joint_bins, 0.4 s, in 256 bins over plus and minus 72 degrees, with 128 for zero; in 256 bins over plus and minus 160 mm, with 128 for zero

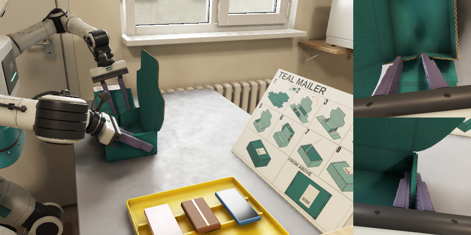R joints 94 43 -116 134 -162 81 -73, 509 -153 34, 83 1 -55, 1 -100 0, 9. L joints 113 36 -107 110 -80 66 -17, 467 83 80, 21 -21 -95, -98 -4 -20, 44. Torso joints 223. Base. Camera 317 -999 500, 30 87 -39, 95 -32 0

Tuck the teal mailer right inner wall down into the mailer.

135 125 120 128 129 127 135 19 128 128 128 128 128 128 128 89 127 128 128 128
